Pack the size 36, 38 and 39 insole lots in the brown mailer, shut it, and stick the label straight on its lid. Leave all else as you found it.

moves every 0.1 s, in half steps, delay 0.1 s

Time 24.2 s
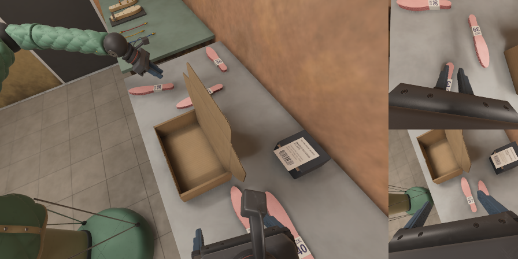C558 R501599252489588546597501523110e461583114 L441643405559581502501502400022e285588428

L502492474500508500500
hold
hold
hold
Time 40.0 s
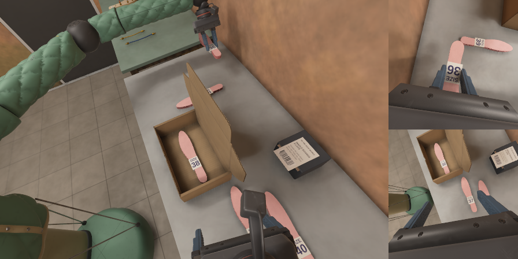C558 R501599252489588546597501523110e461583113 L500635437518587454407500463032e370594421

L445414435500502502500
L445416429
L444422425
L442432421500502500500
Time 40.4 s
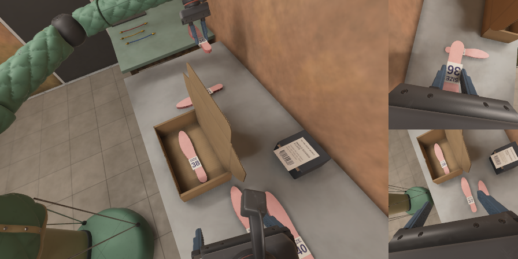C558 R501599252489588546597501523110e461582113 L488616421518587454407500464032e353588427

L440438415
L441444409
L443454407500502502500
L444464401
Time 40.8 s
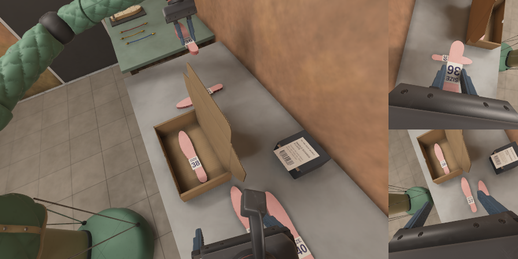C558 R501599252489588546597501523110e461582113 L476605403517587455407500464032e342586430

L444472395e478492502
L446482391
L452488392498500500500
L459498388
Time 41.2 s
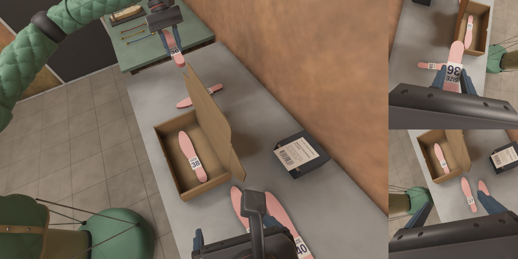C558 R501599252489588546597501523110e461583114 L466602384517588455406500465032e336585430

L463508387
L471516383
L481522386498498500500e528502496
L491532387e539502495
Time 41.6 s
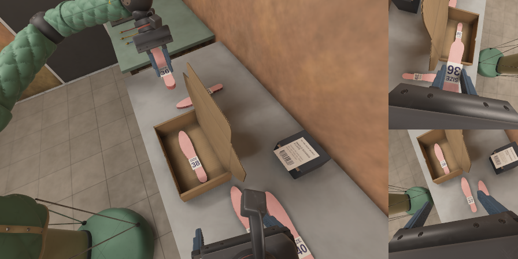C558 R501599252489588546597501523110e461583114 L460605361517587454407499464032e335586431

L499536390500498500500e551500492
L509544390500498500500
L518546397500498498500
L528552400500498498500
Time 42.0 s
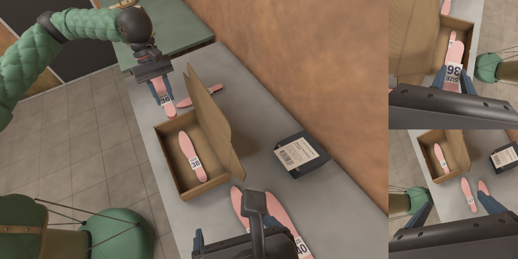C558 R501599252489588546597501523110e461582114 L461614339518587454407499463032e343586430

L534556404
L539562411498496500500e590518473
L543564417e589516471
L544566429500498498500
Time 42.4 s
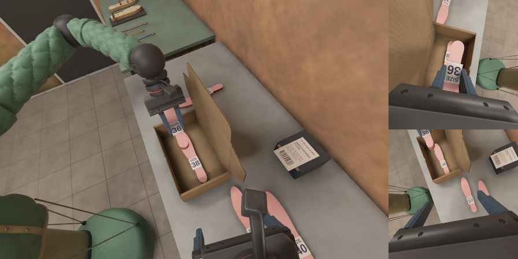C558 R501599252489588546597501523110e461582114 L468627319519587454408499461032e359589426

L539568441
L527556458
L516536477
L507516489
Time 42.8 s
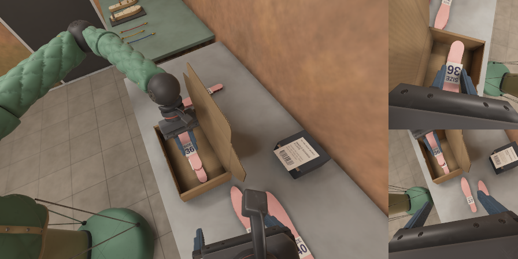C558 R501599252489588546597501523110e461582114 L476641308520587454408500461032e373594420

L500504498500498500500
hold
hold
L498506498
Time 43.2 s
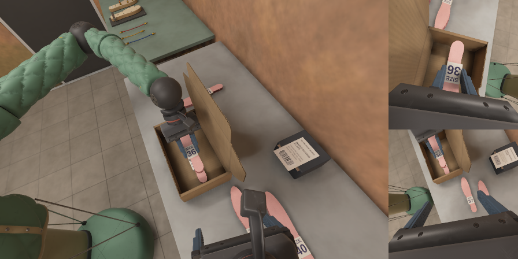C558 R501599252489588546597501523110e461582114 L477642308520587454408500460032e373595420

L498520498
L498540500
L498552500
L498560500e508524495
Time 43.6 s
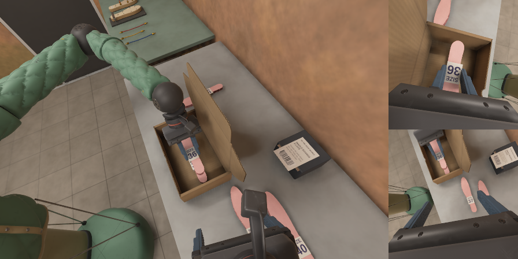C558 R501599252489588546597501523110e461582114 L477650308520587454408500460032e373598420

L498554500e508522495
L498542500e508520495
L496532498e508518495
L498516498e510508495
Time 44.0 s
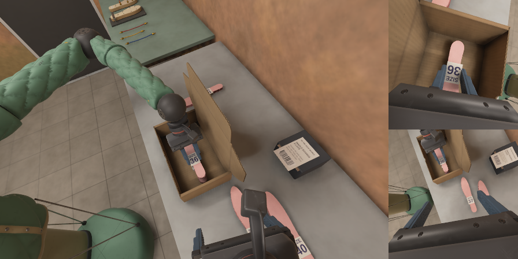C558 R501599252489588546597501523110e461582114 L477659309520587454408500460032e373601420

L498508498500500500528e510508495
hold
L498498498
hold
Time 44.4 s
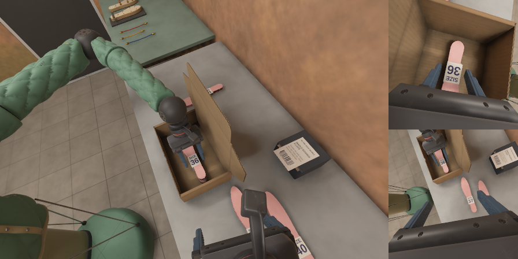C558 R501599252489588546597501523110e461582114 L477661308520586454408500460060e373602420

hold
hold
L498488500
L496474502
L491454507
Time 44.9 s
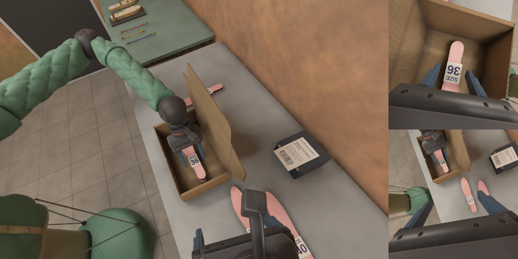C558 R501599252489588546597501523110e461582114 L476659309520587454408500460060e373601420

L485438515500502498500
L471428532500510498500
L456430547500516498500
L443434562500526498500
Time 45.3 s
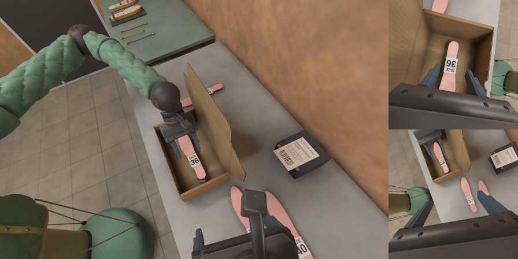C558 R501599252489588546597501523110e461582114 L471646315518586453406501465060e365597424

L436440571500532498500e430480525
L438446577500536496500
L439448583500538496500
L445454586500536496500
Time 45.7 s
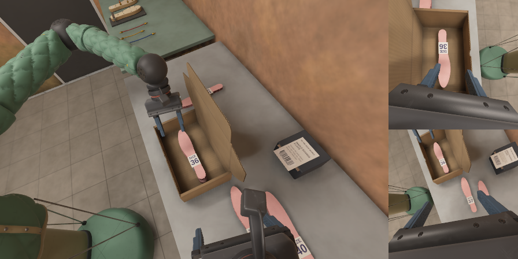C558 R501599252489588546597501523110e461582114 L458635331509586450401504490060e347593429

L451456590500536496500
L460460595500538496500
L472464598502538498500
L490470604502538498500e496494502
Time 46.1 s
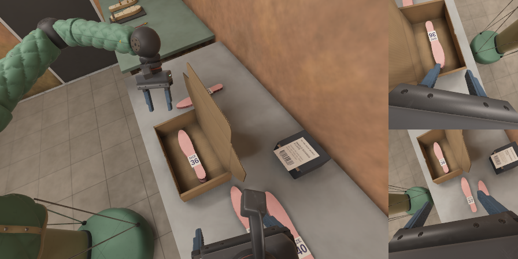C558 R501599252489588546597501523110e461582114 L449626352498586449402507516060e335592431

L506478605502538498500e518496497
L526486604504540498500e541498495
L541494595504538500500e565504489
L557502589504538500500e587502485
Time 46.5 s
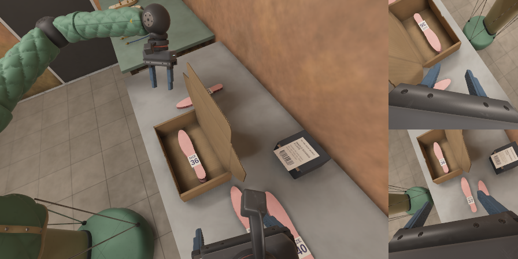C558 R501599252489588546597501523110e461582114 L452624371487587452409508540060e337591431

L570510582504538500500
L577518572506536502500
L583524565506536502500
L586532551506536504500
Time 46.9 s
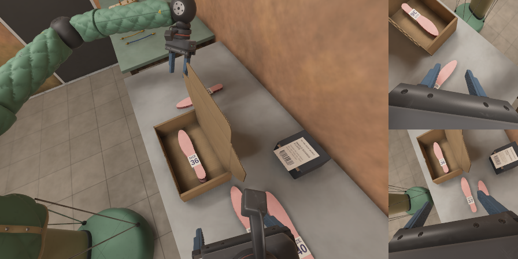C558 R501599252489588546597501523110e461582114 L467627388473587459422506563060e353591427

L591538543506538504500e632492450
Re505506508 L588546531506538504500e629470442
L584548523506538502500e627470436
L569554509506532502500e611496439
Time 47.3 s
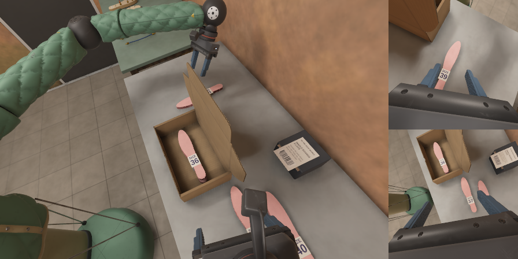C558 R501599252489588546597501523110e461582114 L485635398461587469442503581060e376589419

L554558502506526502500e595518443
L536552499504516500500e572522455
L520538496502508500500
L506516494
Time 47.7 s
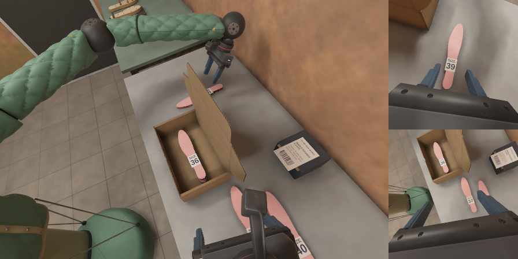C558 R501599253489588546597501523110e461582114 L496648399455586477456500590060e393590409

L500502496
L498496496502500498500
hold
hold
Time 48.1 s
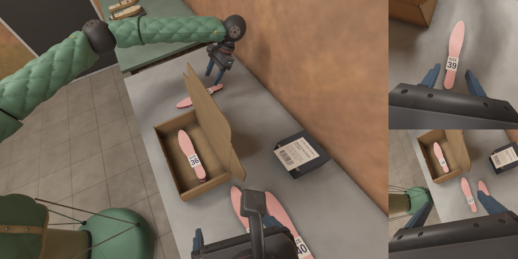C558 R501599252489588546597501523110e461582114 L496648398455587478456500590060e393590409

L496506498
L492516495
L487532491
L481544488
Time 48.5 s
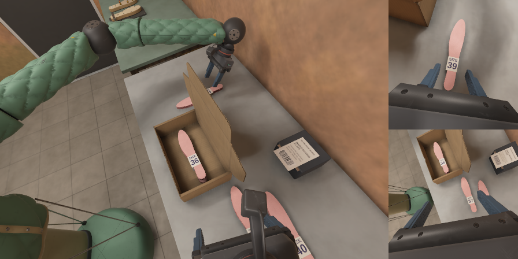C558 R501599252489588546597501523110e461582114 L496651398455587478456500590060e393591410

L479550488
L481546490
L487538489
L489526491
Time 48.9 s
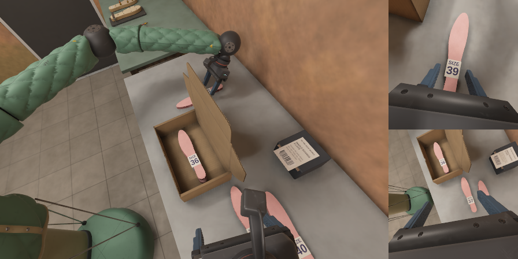C558 R501599252489588546597501523110e461582114 L492663396455587478456500590060e390596411

L491518493
L494510496
L496502498
hold
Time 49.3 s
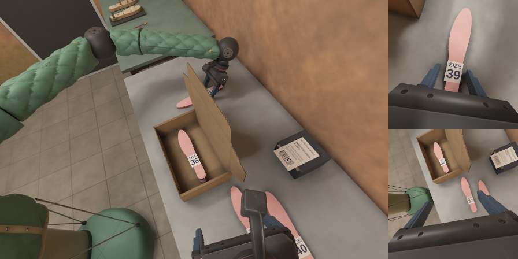C558 R501599252489588546597501523110e461582114 L491666395455587478456500590060e389597412

L498496498500500500462
L498496498
hold
hold
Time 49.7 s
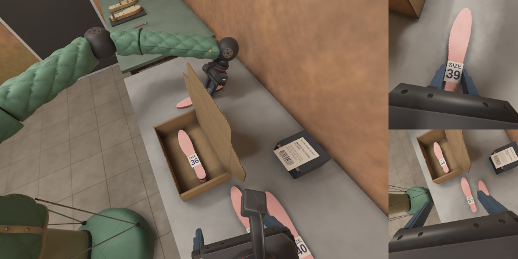C558 R501599252489588546597501523110e461582114 L491666395455587478456500590033e389598412

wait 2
L498482498500496500500
L496466498500488500500
L490442497500478498500
L484424499502470498500e485478511
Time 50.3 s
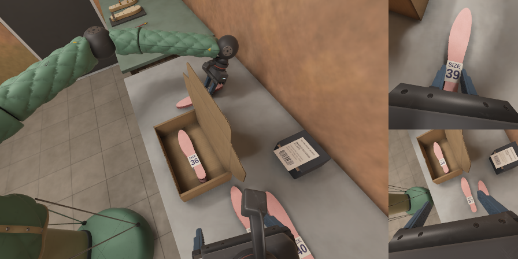C558 R501599252489588546597501523110e461582114 L490662395457587476451500587032e386596414

L472416498502466498500e471476518
Re505504508 L456414495502462498500e452476526
L439426487500462498500e433482533
L425434480500462496500e417484534
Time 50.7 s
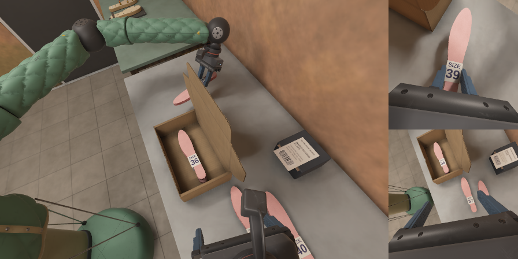C558 R501599252489588546597501523110e461582114 L485648395464588469433499574032e377591419

L416450471500464496500
L411458461500464496500
L408468449498464498500
L413474439498464498500
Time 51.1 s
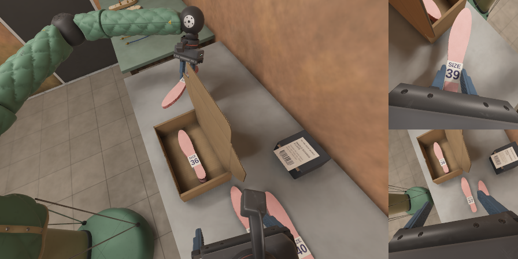C558 R501599252489588546597501523110e461583114 L468637389477589461416501554032e354588427

L421482430498464500500
L432486420496462500500
L453490412496462500500
L471494405496462502500e478498502
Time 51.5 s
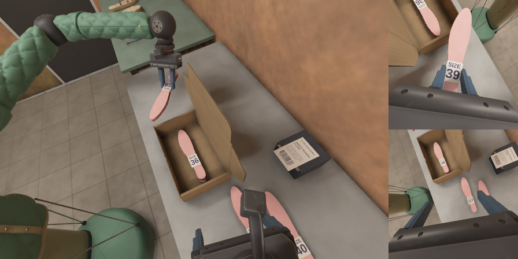C558 R501599252489588546597501523110e461583114 L451633373491589456403503525032e332589431

L496498401494462502500e508496499
L514500399494462502500e530498496
L530502398496462502500e551500494
L540504401496462502500
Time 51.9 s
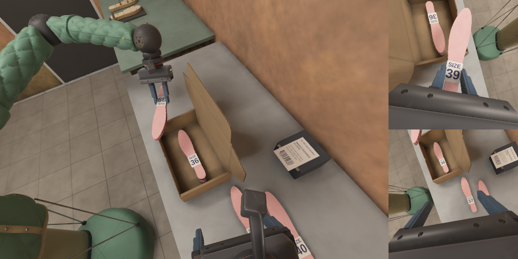C558 R501599252489588546597501523110e461583114 L450633356502588452400502501032e332588431

L550508404496462502500
L553514410498464500500
L555520416498466500500
L550526428498472500500e580502480
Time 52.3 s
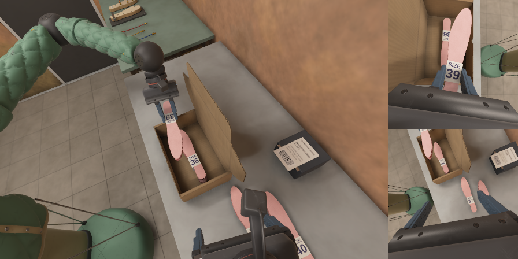C558 R501599252489588546597501523110e461583114 L461636335515587453404501471032e348588428

L536526449498482500500e564504483
L520520470500492500500e541504489
L509510487
hold
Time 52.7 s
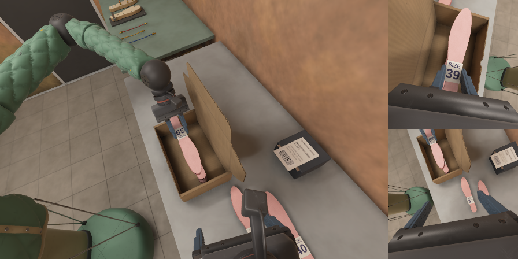C558 R501599252489588546597501523110e461583114 L468641326519587454408500460032e355588427

hold
L498496496
L498500496
L498510498
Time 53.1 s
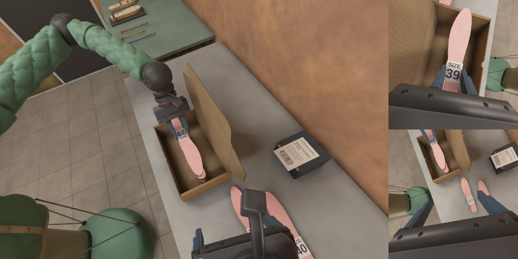C558 R501599252489588546597501523110e461583114 L468642325519587455408500460032e357588426

L498524498
L498542498
L500556496
L500554498498500498500
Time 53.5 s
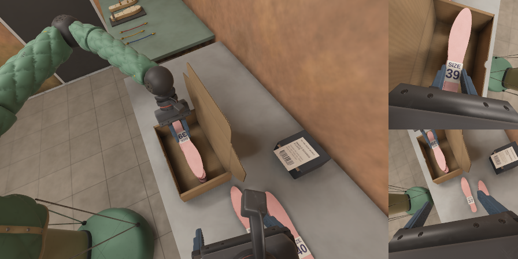C558 R501599252489588546597501523110e461583114 L468649325519587454408500460032e357591426

L498542498
L496524498
L498512498502500500527
L498502498
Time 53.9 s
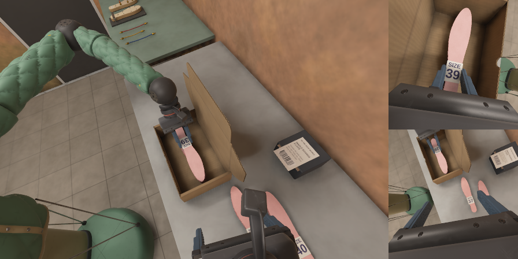C558 R501599252489588546597501523110e461583114 L469657325520586454408500460032e357594426

hold
L498496498
hold
hold
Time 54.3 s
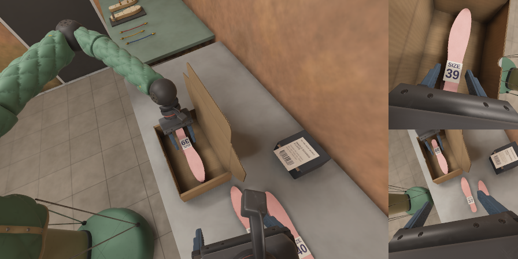C558 R501599252489588546597501523110e461583114 L469658325520587454408500460059e357594426

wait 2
R503496508498498500460 L498486498
R508494523496494498460 L496472502e506490498
R518492548492490497460 L493448508e500484500
R525494566488486495460 L489430513e494478504
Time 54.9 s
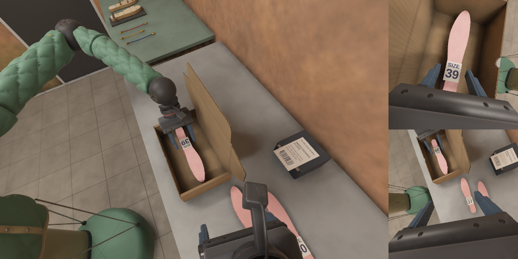C558 R502599255488589544597500525087e463582117 L468655325520587454408500460059e357593426

R532500581486484495464 L482412523504500500500e484476505
R533504585486486495500 L475402534508500501474
R528514578488488495500 L470398544512500501500
R521524568491490493500 L468398550514500501500
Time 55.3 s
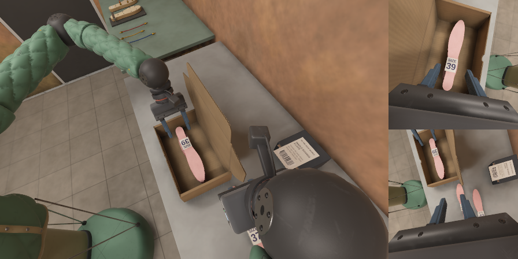C558 R509599271487593534594501534033e471577137 L465639331520588457408501460059e351588428

R514526547494492496500 L473398558514500501500e474466504
R506520527496496498500 L483402563512500501500
L496408570512500503500
R500500500 L508412575510500505500
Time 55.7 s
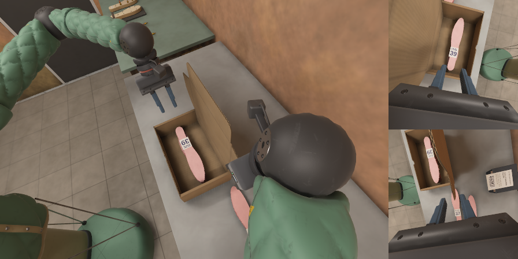C558 R512605282487595528592501540033e474578151 L460616345519592466408505460033e342580429

L526428578506500506500
R498498498 L540442579504500506500
L550470576504500506500
L551494564504498506500e543488489
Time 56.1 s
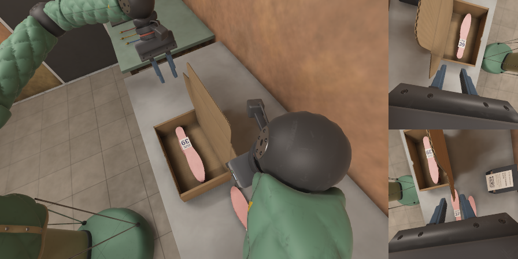C558 R512605282487595528592500540033e474578151 L465603360516594469408502461033e344578429

L541510541504498504500e543494489
L525514520504500502500
L509512507
hold
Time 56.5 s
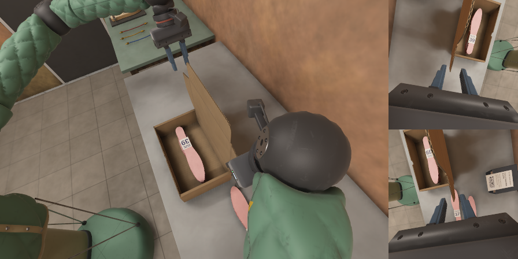C558 R513605282487595528592500540033e474577151 L474605370512595471408499460033e350577428

hold
hold
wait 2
L500498496
hold
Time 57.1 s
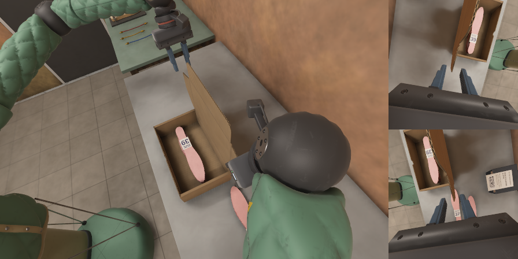C558 R512605282487595528592500540033e474577151 L474605370512595471408500460033e350577427

L498496496
hold
hold
R496504500 L498502496
R496512502 L501512492
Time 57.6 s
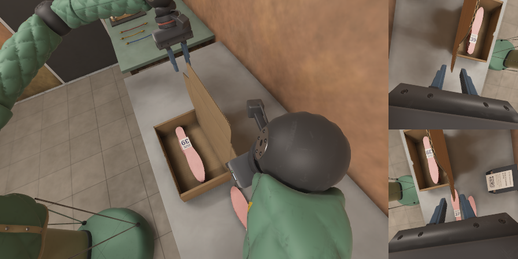C558 R512605282487595528592500540033e474577151 L474605370512595471408500460033e350577427

R494526506 L503526488
R493536508 L503534486
R491542509 L503540484
R491540509e505520516 L503540484
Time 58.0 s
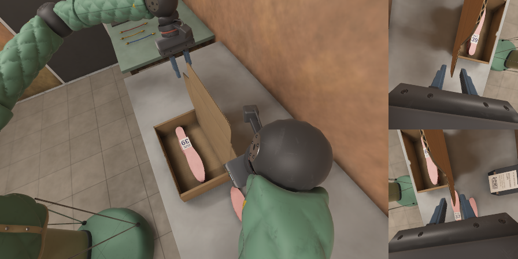C558 R511612284487595528592500540033e474580151 L475612368512595471408500460033e351578427

R493530508 L501530486
R496518504 L499516492
L498506496
R498500498
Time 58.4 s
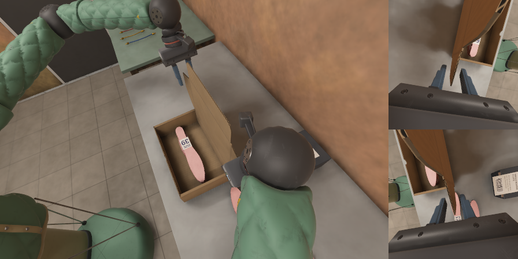C558 R511618286487595528592500540033e475583152 L476618366512595471408500460033e351580427

hold
R498498498500500500467 L498496496502500500467
hold
R498496498 L498496498500500500500
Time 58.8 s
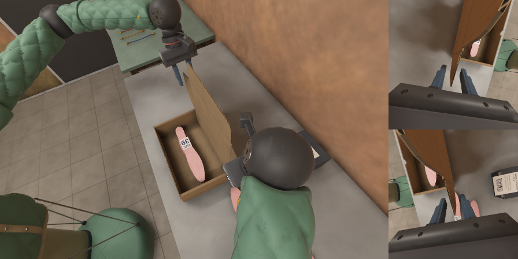C558 R511618286487595528592500540029e475583152 L476618366512595472408500460030e351580427

hold
hold
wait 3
R496496498500504498500 L496496498500496500500
R494496496500512498500 L494496496500488500500
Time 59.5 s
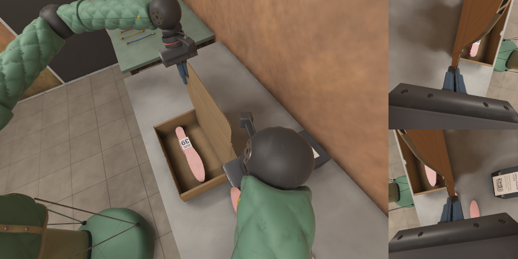C558 R511618286487595528592500540002e475583152 L476618366512595472408500460002e351580427

R490496495500522500500 L492496493500478500500
R488496495500530500500 L491496491500470500500
R486496495500534500500 L489496491500466500500
R484496497500538500500 L487496489500462500500
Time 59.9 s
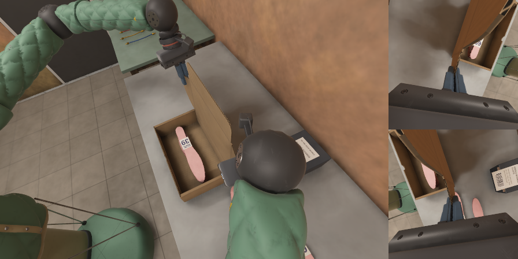C558 R509618286492595530596500526002e474582150 L475618366516595474415500448002e349580428

R484496497500538500500 L487496489500460500500e498498500
R484496497500538500500 L489496487500462500500e498492500
R486496499500540500500 L489496485500462500500
R486496501500540500500 L491496485500460500500
